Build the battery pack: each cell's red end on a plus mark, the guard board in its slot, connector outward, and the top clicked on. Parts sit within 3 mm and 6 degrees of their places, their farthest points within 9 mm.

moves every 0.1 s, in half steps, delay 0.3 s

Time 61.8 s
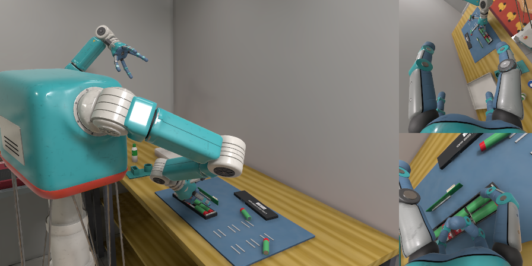C515 R503641528560568541448573455067t500402606i543500623m500483579r457500623e520574462 L427526621566557452430525433126t500573623i573500623m500427623r427500623e346546622

Rr498500501
Rr496500501
Rr496500502
R499506496
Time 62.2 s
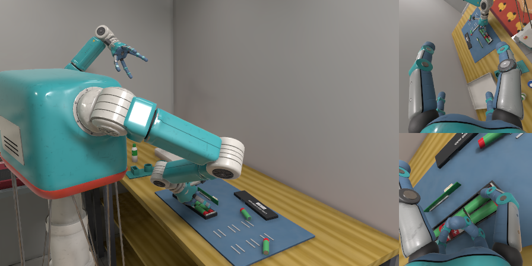C515 R503643528560568542448573457067t500402606i543500623m500483579r458500622e520575462 L427526621566557452430525433126t500573623i573500623m500427623r427500623e346546622

R499492496
R505476497496502499500r495500501
R527454492500510500500r496500500
R555442482502520500500r500500499
R583456474504528501500r502500499
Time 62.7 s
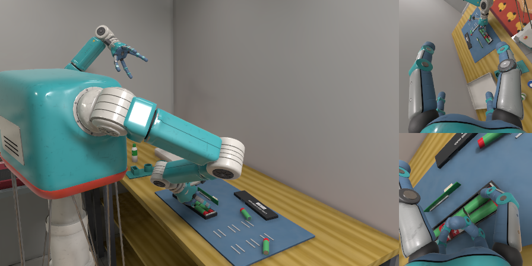C515 R503642527560568541447573456067t500402606i543500623m500483579r456500624e520574462 L427526621566557452430525433126t500573623i573500623m500427623r427500623e346546622

R599482470504532501500r503500499
R608500467504532499500r502500500
R604508468506530499500
R583512474504522499500
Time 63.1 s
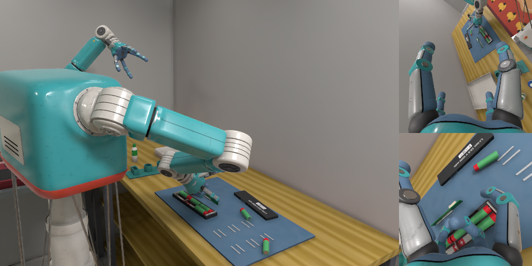C515 R514633524565568534442573464067t500402606i543500623m500483579r455500623e524568456 L427526621566557452430525433126t500573623i573500623m500427623r427500623e346546622

R553512481502514500500
R525506492
hold
hold
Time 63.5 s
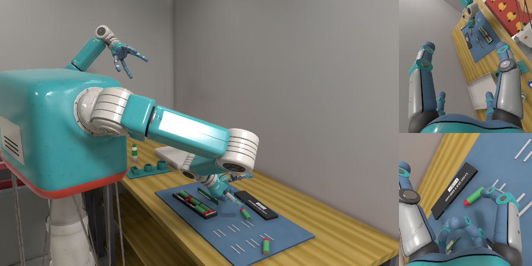C515 R537635517571567521436574480067t500402606i543500623m500483579r457500623e526565448 L427526621566557452430525433126t500573623i573500623m500427623r427500623e346546622

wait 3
R498498500
hold
hold
R498498498
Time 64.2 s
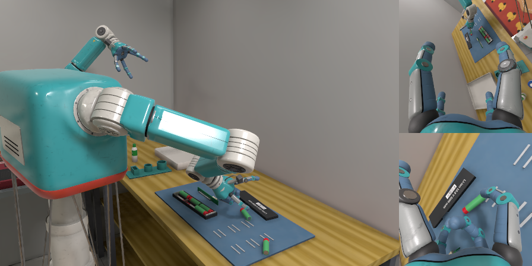C515 R539636516571567520436574481067t500402606i543500623m500483579r457500623e526565447 L427526621566557452430525433126t500573623i573500623m500427623r427500623e346546622

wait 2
R502506500
R506518501
R510532501
R514542502e492518511
R512538502
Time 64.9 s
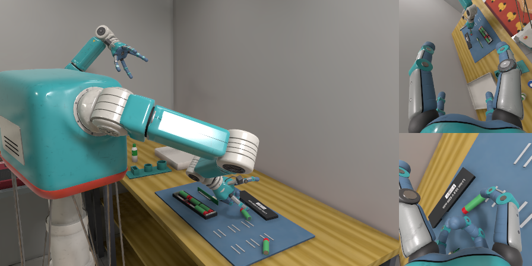C515 R539638516571567520436574481067t500402606i543500623m500483579r457500623e526565448 L427526621566557452430525433126t500573623i573500623m500427623r427500623e346546622

R508524501
R502510498
hold
hold
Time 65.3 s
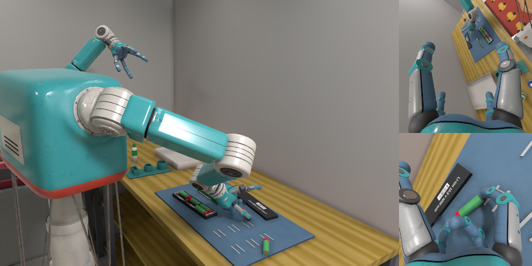C515 R542646517571567520436574481067t500402606i543500623m500483579r457500623e525569450 L427526621566557452430525433126t500573623i573500623m500427623r427500623e346546622

R500498500
Ri492500500r508500500
Ri490500500r510500500
R498496500500500498500
Ri494500500r506500500
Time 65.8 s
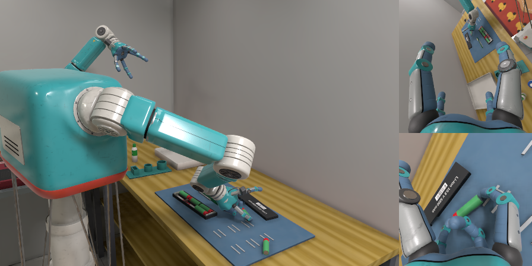C515 R542647517571567520436574481067t500402606i543500623m500483579r457500623e524570450 L427526621566557452430525433126t500573623i573500623m500427623r427500623e346546622

Ri491500500r509500499
Ri489500499r513500498
Ri487500498r514500497
Ri486500497
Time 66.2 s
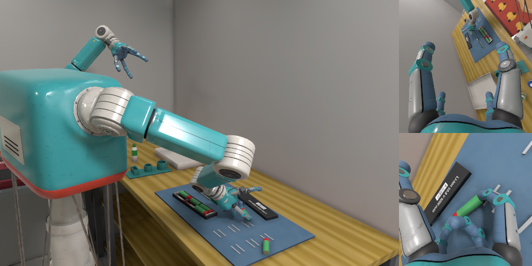C515 R542647517572566520436575481067t500402606i537500624m500483579r463500624e524570450 L427526621566557452430525433126t500573623i573500623m500427623r427500623e346546622

Rr514500497
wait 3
R500480498
R496460499
R481440503500496500500
R462432511500490502500
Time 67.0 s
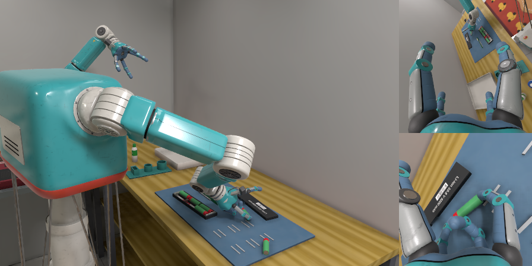C515 R542646517572567520436575481067t500402606i537500624m500483579r464500624e524569450 L427526621566557452430525433126t500573623i573500623m500427623r427500623e346546622

R437444519500484502500
R414468524500482502500
R403486528500480500500
R401494530500480500500
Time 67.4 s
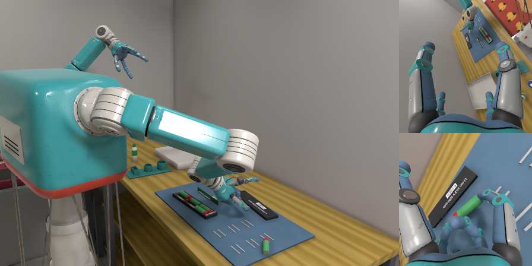C515 R537634519570567524437574478067t500402606i537500624m500483579r464500624e526563449 L427526621566557452430525433126t500573623i573500623m500427623r427500623e346546622

R401498530500480502500
R401500528500480502500e480524552
R401506528500480502500
R407512529500482502500
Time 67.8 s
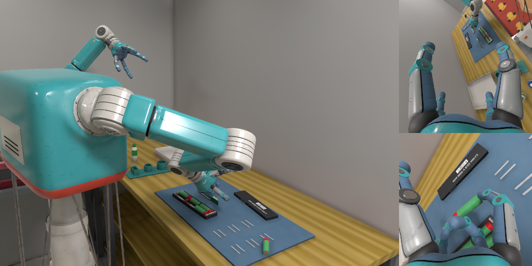C515 R516632526565568534440574469067t500402606i537500624m500483579r464500624e524568457 L427526621566557452430525433126t500573623i573500623m500427623r427500623e346546622

R430524520500488502500
R460532510500492500500
R483532504
R494528501
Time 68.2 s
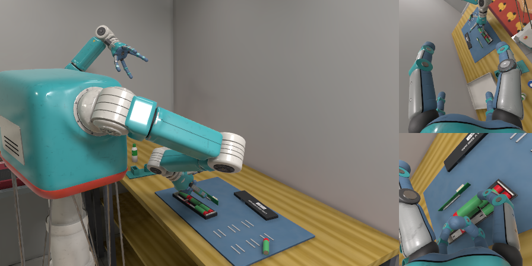C515 R498633531560569542443573461067t500402606i537500624m500483579r464500624e519573466 L427526621566557452430525433126t500573623i573500623m500427623r427500623e346546622

R498520500
R500514498
R500506498
hold
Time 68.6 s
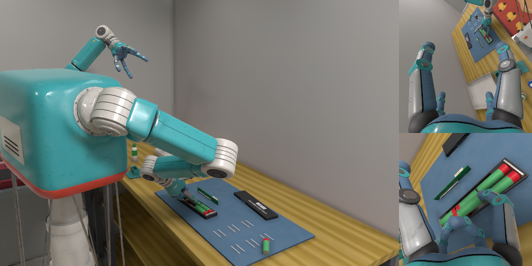C515 R492640533558569544445573459067t500402606i537500624m500483579r464500624e516578469 L427526621566557452430525433126t500573623i573500623m500427623r427500623e346546622

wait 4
R500496498
hold
hold
R500498500
hold
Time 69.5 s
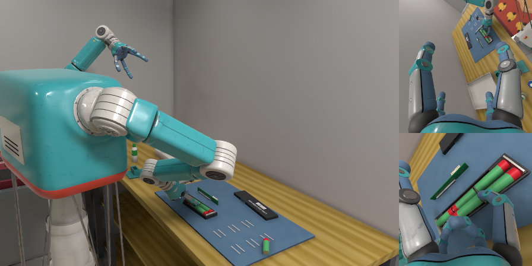C515 R493643533558569544445573459067t500402606i537500624m500483579r464500624e515579469 L427526621566557452430525433126t500573623i573500623m500427623r427500623e346546622

Ri509500500r489500500
Ri512500500r488500500
Ri512500500r488500500
Ri505500499r495500499
Ri498500499r501500499
Ri496500499r504500499
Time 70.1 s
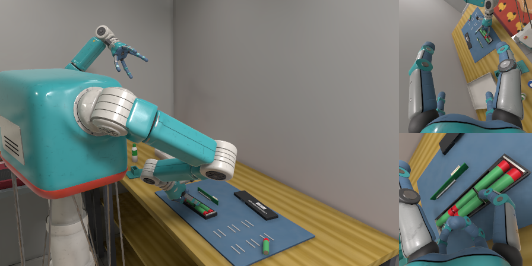C515 R493643533558569544445573459067t500402606i542500624m500483579r458500624e515579469 L427526621566557452430525433126t500573623i573500623m500427623r427500623e346546622

hold
Ri498500500
hold
Ri499500500r501500500
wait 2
R500486498
R503476494498500500500
R513478478496500497500
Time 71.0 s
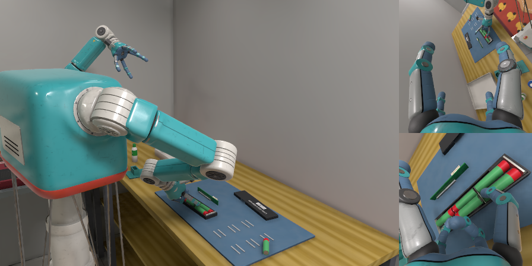C515 R493643533558569544445573459067t500402606i543500623m500483579r456500623e515579469 L427526621566557452430525433126t500573623i573500623m500427623r427500623e346546622

R524488461495500495500
R526498459495500495500
R521506467496500497500
R511512479
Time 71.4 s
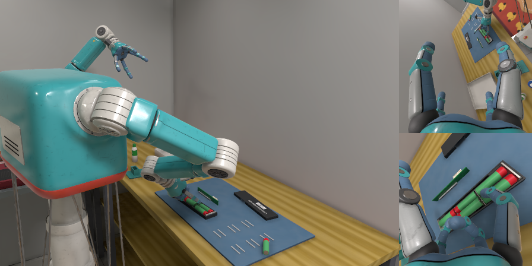C515 R494639531559569543445573458067t500402606i543500623m500483579r457500623e517577467 L427526621566557452430525433126t500573623i573500623m500427623r427500623e346546622

R505518493
R500518500
R498516498498500500500
R498510498r499500501
